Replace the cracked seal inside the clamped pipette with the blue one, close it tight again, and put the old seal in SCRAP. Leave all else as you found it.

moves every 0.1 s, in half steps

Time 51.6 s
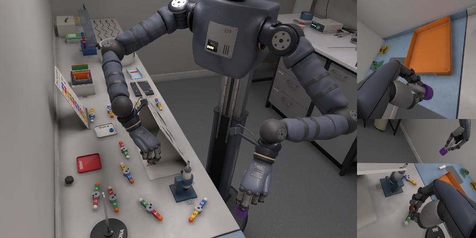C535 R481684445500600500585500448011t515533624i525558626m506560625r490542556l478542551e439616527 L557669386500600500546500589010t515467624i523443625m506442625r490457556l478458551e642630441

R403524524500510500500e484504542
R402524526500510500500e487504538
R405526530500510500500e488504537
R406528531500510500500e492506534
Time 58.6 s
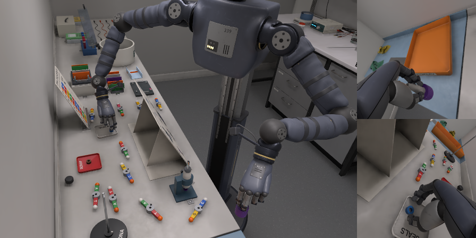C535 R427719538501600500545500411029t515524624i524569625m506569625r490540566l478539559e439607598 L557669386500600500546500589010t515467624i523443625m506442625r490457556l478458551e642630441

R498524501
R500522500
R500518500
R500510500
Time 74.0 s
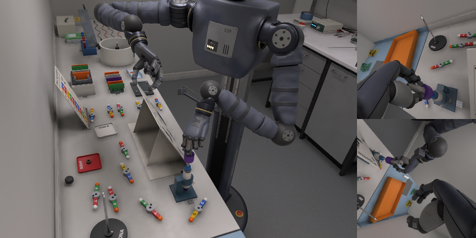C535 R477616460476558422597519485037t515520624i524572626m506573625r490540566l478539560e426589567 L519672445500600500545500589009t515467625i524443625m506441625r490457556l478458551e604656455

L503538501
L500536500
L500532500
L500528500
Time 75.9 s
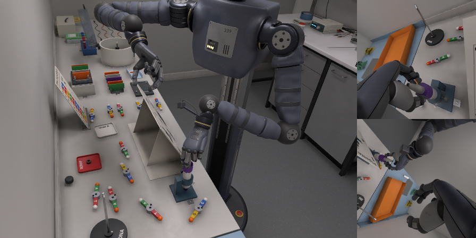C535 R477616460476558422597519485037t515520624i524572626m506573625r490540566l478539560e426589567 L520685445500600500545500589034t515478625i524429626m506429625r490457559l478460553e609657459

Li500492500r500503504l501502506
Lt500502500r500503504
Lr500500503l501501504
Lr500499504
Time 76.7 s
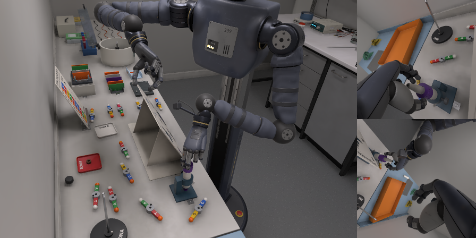C535 R477616460476558422597520485037t515520624i524572626m506573625r490540566l478539560e426589567 L520685445500600500527500596043t515482625i524424626m506425625r490460566l478461559e606659461

L499502503500438500500
L499508503500454500500
L500516500499470498500e475506517
L502518499499478498500
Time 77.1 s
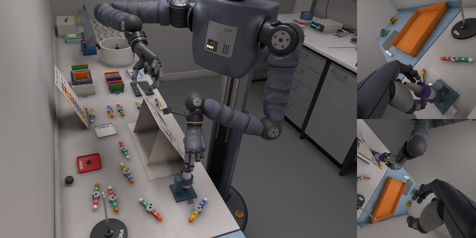C535 R477616460476558422597519485037t515520624i524572626m506573625r490540566l478539560e426589567 L519688445500600500495500600043t515482625i524424626m507425625r490460566l478461559e597662469

L502518499500484500500
L500516500500488500500
L500510500500492500500
hold
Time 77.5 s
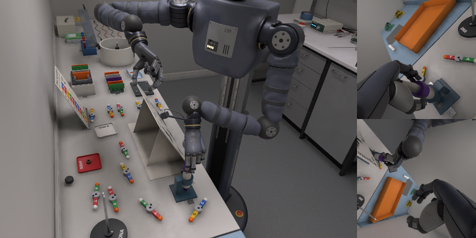C535 R477616460476558422597519485037t515520624i524572626m506573625r490540566l478539560e426589567 L520690445500600500487500599043t515482625i524424626m507425625r490460566l478461559e595662472

hold
hold
L500500500500502500500t500495500i500506500m500505500
Lt500487500i500513500m500512500
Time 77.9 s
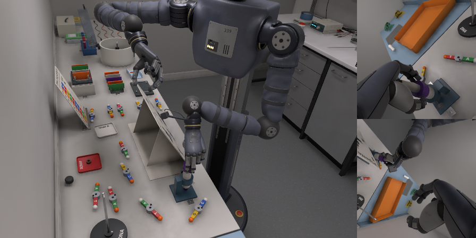C535 R477616460476558422597519485037t515520624i524572626m506573625r490540566l478539560e426589567 L520691445500600500488500599038t515480625i524427626m507427626r490460566l478461559e595662472

L500500500500502500500t500489498i499506499m499505499r500500499l501500499
L500500500500504500500t500499500i500503500m500501500r500500501l501500500
L500500500500504500500t501483495i499510497m499508497r500500499l501500499
L500500500500506500500t503468489i498519495m499517494r500500497l500500498
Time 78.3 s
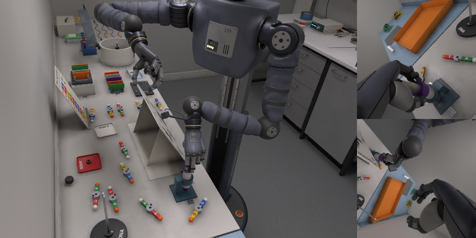C535 R477616460476558422597519485037t515520624i524572626m506573625r490540566l478539560e426589567 L520691445500600500490500600029t515476624i524431626m506431625r490460565l479461559e595662471

L500500500500514500500t505457481i497523492m499521491l501500497
L500500500500528500500r500500497
L500500500500560500500t504458481i497523492m500520491r500500497l501499497
L502500499500592500500e586468426
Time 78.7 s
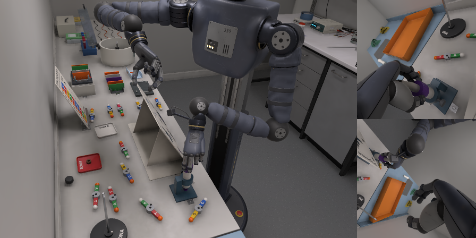C535 R477616460476557422597519485037t515520624i524572626m506573625r490540566l478539560e426589567 L519691445501600500524500597027t515474624i525433626m505432625r490460561l479461555e602661467

L501500497501606502500t504460482r500500497l500500498
L499500498501610502500t504462484i496521493m500519492r500499497l500500498
L500500500501610502500t504465486i496518494m500517493l500500498e570424403
L500500500501608502500t504467488i496517495m500516494r500499497l500499498
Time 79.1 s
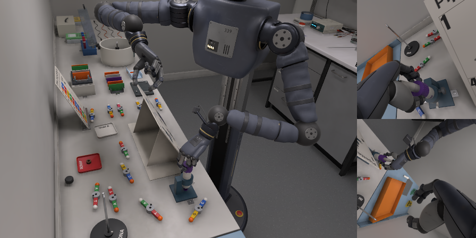C535 R477616460476558422597519485037t515520624i524572626m506573625r490540566l478539560e426589567 L520691445500600500587500549027t515475624i525433626m506432625r490459558l479460553e619648447

L500500500502606499500t504469489i496517495m500515495
L500500500502604499500t504470490i497516495m500514495r500499498l500499499
L500500500503598501500t503471490l500499499
L500500500501592502500t503472490i498516495r499499499e471434438
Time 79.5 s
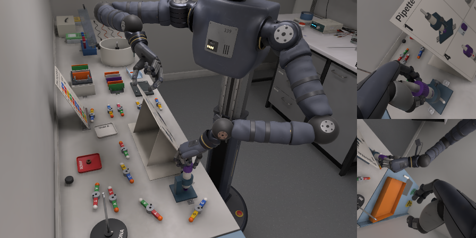C535 R477616460476558422597519485037t515520624i524572626m506573625r490540566l478539560e426589567 L520691445501600500597499476028t515475624i524432626m506432626r490458556l478459551e621631430

L500500500501588502500t503472491m499513495r499499499
L500500500502588499500t503471490m499514494l500499500
L500498500502592499500t503470489i497517495m499515494
L500498500502600499500t503469489m500515494r500499500
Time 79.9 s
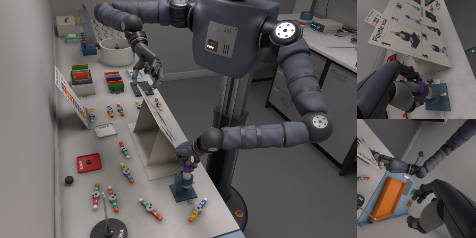C535 R477616460476558422597519485037t515520624i524572626m506573625r490540566l478539560e426589567 L520691445500600500561499421027t515475624i525432626m505432625r490457556l478458551e610624422

L500498500500608500500t504468488i497518494
L500498500500610500500
L501498502500610500500
L501498502500610500500e398486503
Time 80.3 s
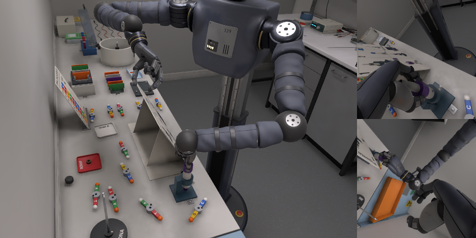C535 R477616460476558422597519485037t515520624i524572626m506573625r490540566l478539560e426589567 L519691445500600500484500401027t515475624i525433626m506432625r490457556l478458551e590624421

L501498502500610500500e401472503
L501498502500608500500
L501498502500608500500
L500498500499610498500e432478514
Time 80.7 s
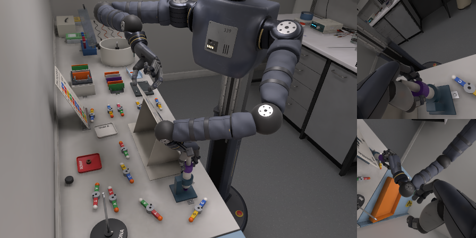C535 R477616460476558422597519485037t515520624i524572626m506573625r490540566l478539560e426589567 L519691445499600500417500444027t516475624i525433626m506432625r490457556l478458551e571619423

L500498500499610498500e435458507
L500498500500608500500e445452503
L502498499500600500500
L502498499500562500500
